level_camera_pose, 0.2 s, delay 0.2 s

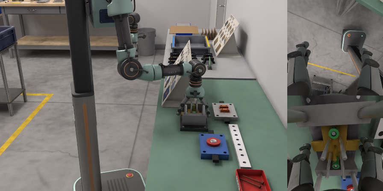R 233 741 1455, -2 100 0, 99 1 -10, 126, tips 0 -74 146, 12 73 147, -12 73 147. L -72 629 2080, 0 100 0, 24 0 -97, 126, tips 0 75 145, 12 -74 147, -12 -74 147. Base. Camera 783, -1 40 91, 100 2 0
R558685614498600500599501490126t500500500i500500500m500500500 L482657770500600500524500403126t500500500i500500500m500500500 B500500500

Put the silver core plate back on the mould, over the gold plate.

R558675614499600500599501490126t500499499i500501499m500501499
